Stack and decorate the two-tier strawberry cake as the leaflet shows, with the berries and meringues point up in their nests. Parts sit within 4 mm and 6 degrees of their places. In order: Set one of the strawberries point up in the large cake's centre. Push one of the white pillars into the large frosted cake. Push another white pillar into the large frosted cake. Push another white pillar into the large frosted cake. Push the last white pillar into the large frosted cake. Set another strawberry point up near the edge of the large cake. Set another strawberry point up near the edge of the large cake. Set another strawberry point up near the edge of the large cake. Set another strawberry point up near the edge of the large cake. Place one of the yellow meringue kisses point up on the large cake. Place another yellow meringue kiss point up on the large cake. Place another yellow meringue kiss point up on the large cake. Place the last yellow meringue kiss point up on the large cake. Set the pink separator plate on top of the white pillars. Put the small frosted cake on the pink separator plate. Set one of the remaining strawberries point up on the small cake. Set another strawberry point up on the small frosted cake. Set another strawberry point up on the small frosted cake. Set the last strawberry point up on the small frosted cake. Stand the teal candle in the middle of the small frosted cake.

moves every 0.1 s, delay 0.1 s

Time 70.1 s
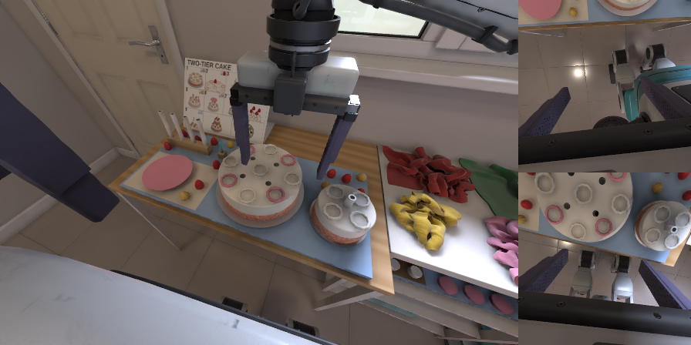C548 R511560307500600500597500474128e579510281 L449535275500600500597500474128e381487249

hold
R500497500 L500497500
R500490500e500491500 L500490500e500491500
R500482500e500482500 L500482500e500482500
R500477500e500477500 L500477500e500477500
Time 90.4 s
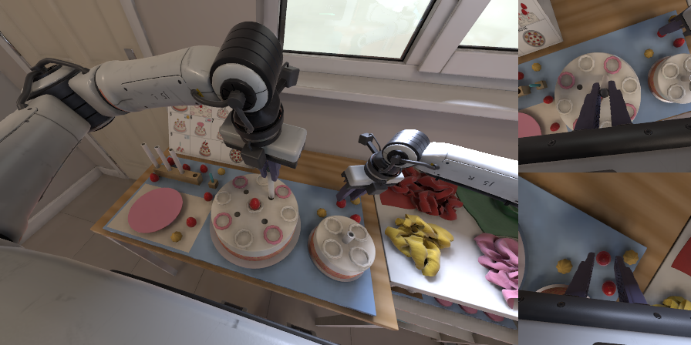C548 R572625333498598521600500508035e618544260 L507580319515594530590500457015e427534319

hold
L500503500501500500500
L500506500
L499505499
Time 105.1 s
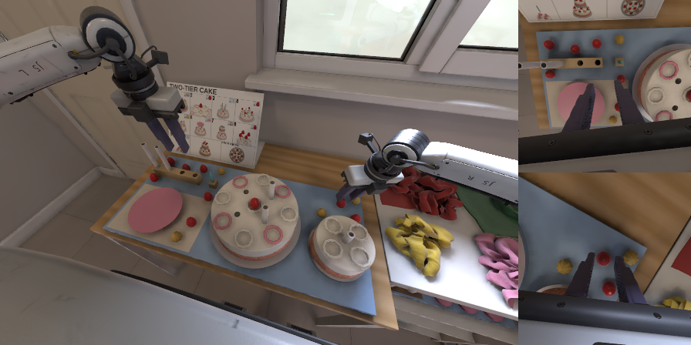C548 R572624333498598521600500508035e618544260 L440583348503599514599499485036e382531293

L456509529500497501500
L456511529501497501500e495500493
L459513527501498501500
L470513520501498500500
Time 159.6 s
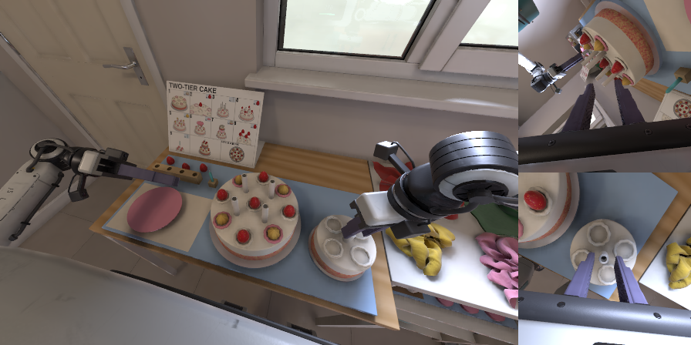C548 R557602293498599514599500511036e625533250 L441590323596530499474584548036e377580249

L460500502484484501500e490487479
L462499501485486500500e490485481
L464496501486487500500e492486483
L467496500488487500500e493487484
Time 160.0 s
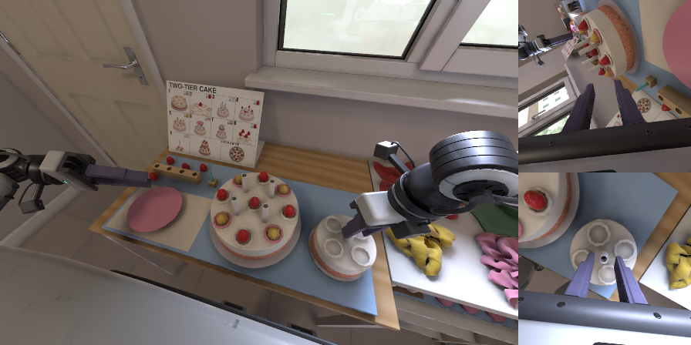C548 R557602293498599514599500511036e625533250 L424589323594531514466592521036e373574240

L470495499489488501500e494487485
L472495498490490500500e495488488
L475494499492491500500e496489490
L478494499493492500500e496489491
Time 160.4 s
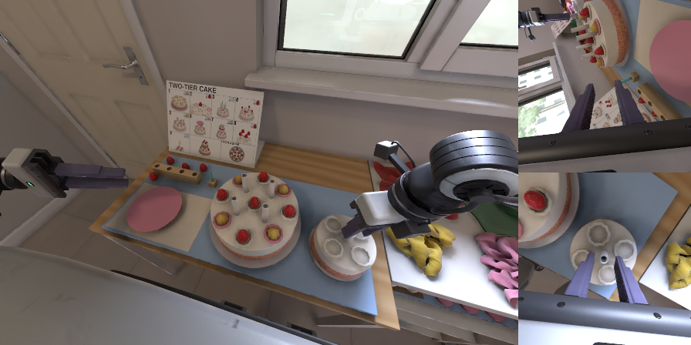C548 R557602293498599514599500511036e625533250 L411587323591535525464593501036e371569234

L482494499494493500500e497491493
L485495499495495500500e497491495
L488496499496496500500e498493496
L491497499497497500500e499495496
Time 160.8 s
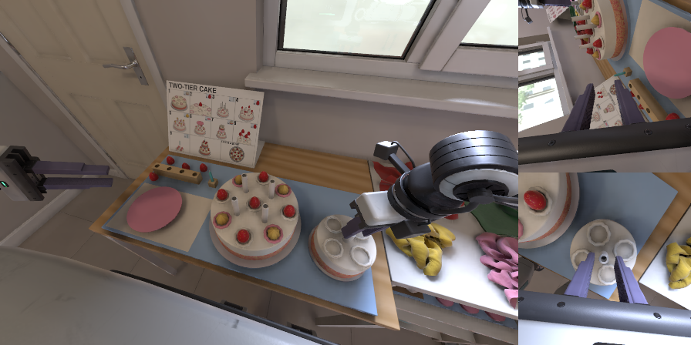C548 R557602293498599514599500511036e625533250 L405585322588537529464593491036e370566232

L494498499498497500500
hold
hold
hold
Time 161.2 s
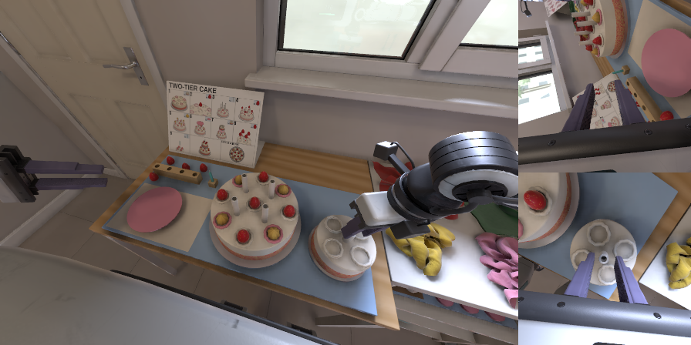C548 R557602293498599514599500511036e625533250 L403584322587537531465593488036e370565230

L494507498500500500488e502506502
L487514496e503511505
L482522494e503510504
L479530493e502506504
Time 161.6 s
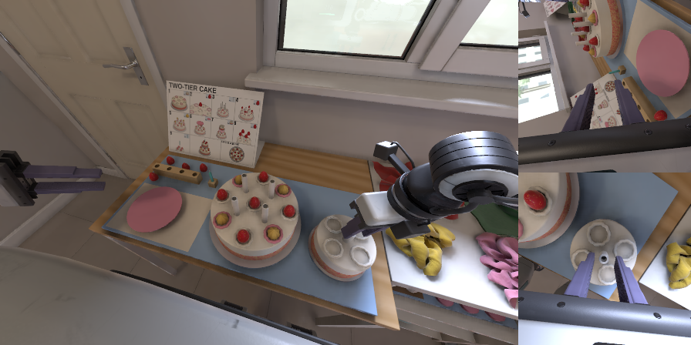C548 R557602293498599514599500511036e625533250 L398590320587537531465593488024e371568231

L479537493e500503506
L482542494e499501508
L487546495e500505510
L493547498e503510512
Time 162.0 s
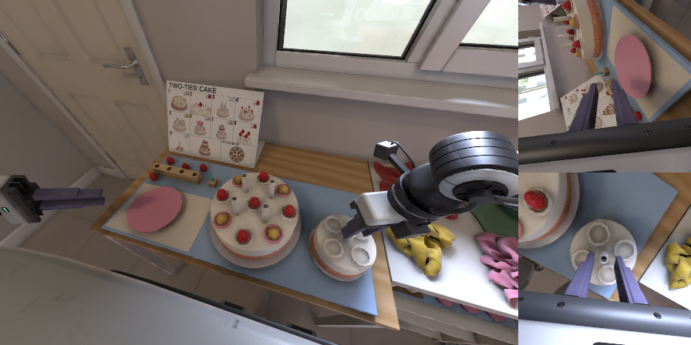C548 R557602293498599514599500511036e625533250 L390608317588537531465593488024e371570234

L497543500499500501500e505512513
L499536500
L500527500500500501500
L500519500
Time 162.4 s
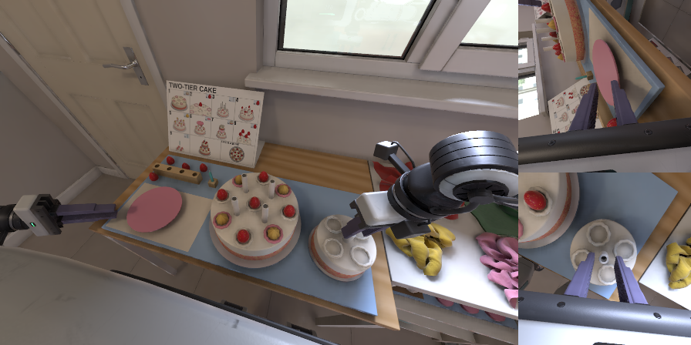C548 R557602293498599514599500511036e625533250 L389623317588537531465593488024e373575240

L500511500
hold
hold
hold
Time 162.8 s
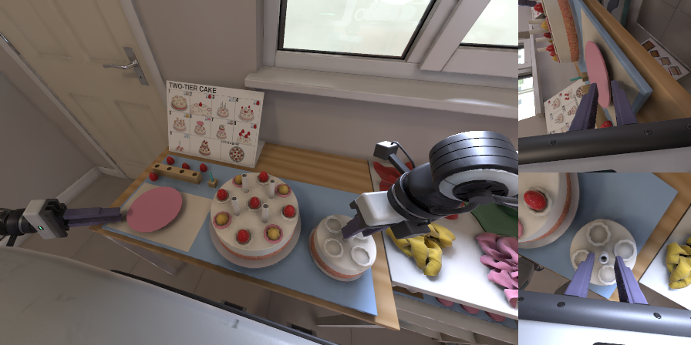C548 R557602293498599514599500511036e625533250 L389626317587537531465593488024e374576241

L505504503
L510508507
L512506507
L511502504
